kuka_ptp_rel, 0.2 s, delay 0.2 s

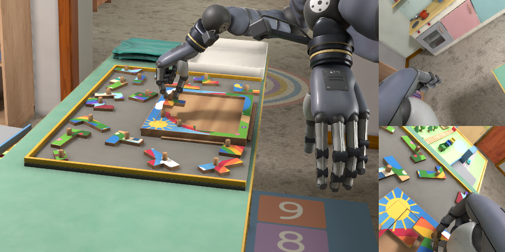R joints -4 48 -14 124 20 -74 46, 445 -313 84, 1 1 -100, 98 -19 0, 2, tips 15 34 124, 16 58 125, 7 44 71, -10 41 63, -21 39 56. L joints 82 86 -90 135 55 -109 127, 359 430 231, 0 0 -100, -17 -99 0, 96, tips 15 12 123, 21 -106 124, 4 -106 125, -13 -107 122, -28 -104 102. Torso joints 721. Base. Camera 707 1186 595, -19 -91 -37, -98 19 5

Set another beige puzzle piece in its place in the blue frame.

R: PTP_REL {A1 -1.33, A2 0.23, A3 0.66, A4 0.35, A5 -0.62, A6 0.29, A7 0.50}
R: GRIP(0.0)
L: PTP_REL {A1 0.03, A2 0.06, A3 0.03, A4 0.19, A5 0.02, A6 -0.10, A7 0.10}
